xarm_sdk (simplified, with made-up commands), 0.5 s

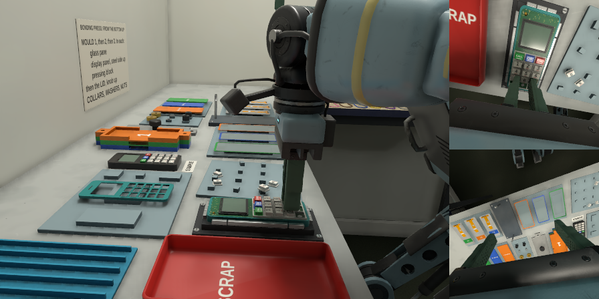R 409 -139 321, 0 0 -100, 0 100 0, 110. L 372 333 42, 0 0 -100, 9 -100 0, 18. Base. Camera 399 785 250, 14 -94 -31, -99 -15 2
right.set_servo_cartesian([409.1, -139.3, 321.2, 180.0, 0.0, -180.0])
right.set_gripper_position(850)
left.set_servo_cartesian([372.2, 332.5, 42.5, 179.9, 0.0, 5.3])
left.set_gripper_position(138)
base.move(0.0, 0.0, 0.0)

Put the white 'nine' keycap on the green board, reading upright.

left.set_servo_cartesian([374.8, 318.3, 57.2, 179.9, 0.0, 23.5])
base.move(-0.1, 0.1, 0.0)
